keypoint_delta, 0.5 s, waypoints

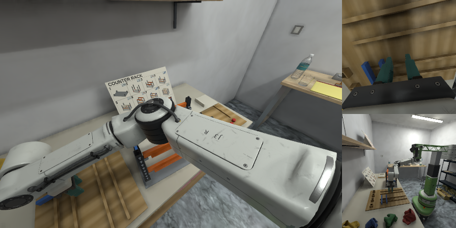R -359 512 138, 0 100 0, 62 0 -79, 32. Base. Head -37 43. Camera 594, 0 68 73, 100 0 0

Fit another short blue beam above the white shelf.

R499500500501501500501501500 B555575500 E500499
